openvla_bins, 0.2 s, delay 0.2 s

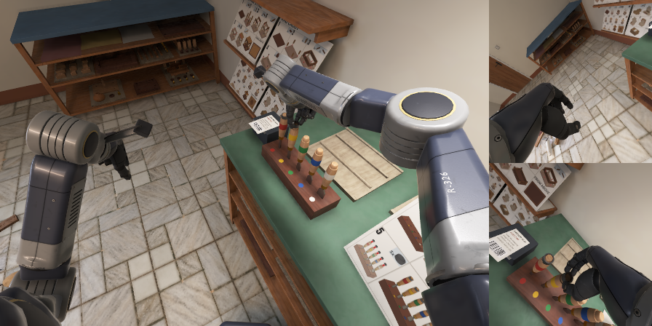R 164 -130 751, 2 67 75, 75 -51 43, 17, tips 15 31 124, 24 63 125, 6 63 125, -10 43 56, -22 42 51. L -290 13 572, 0 65 76, 38 70 -60, 17, tips 15 -25 125, 15 -69 126, 6 -43 74, -10 -41 66, -21 -39 59. Base. Camera 716, 0 -65 -76

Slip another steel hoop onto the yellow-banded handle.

128 128 128 128 128 128 7 128 128 128 128 128 128 128 128 128 128 128 128 128 128 128 128 128 128 128 128 128 44 128 128 128 128 128 128 128 128 128 128 128 128 128 128 128 128 128 128
